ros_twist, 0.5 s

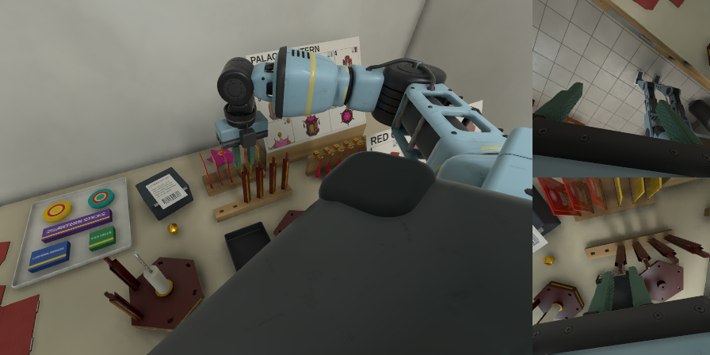R 489 -342 974, 0 1 -100, -33 -95 0, 24. L 279 403 1147, 0 0 -100, 0 -100 0, 110. Base. Head -45 46. Camera 125 -57 1394, 49 -49 -72, -71 -71 0

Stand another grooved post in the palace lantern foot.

right_twist: {linear: {x: 0.000, y: 0.001, z: -0.042}, angular: {x: 0.00, y: 0.00, z: 0.00}}
right_gripper: {position: 0.024}
left_twist: {linear: {x: 0.000, y: 0.000, z: 0.000}, angular: {x: 0.00, y: 0.00, z: 0.00}}
left_gripper: {position: 0.110}
cmd_vel: {linear: {x: 0.000, y: 0.000}, angular: {z: 0.000}}
head: {pan: 0.00, tilt: 0.00}
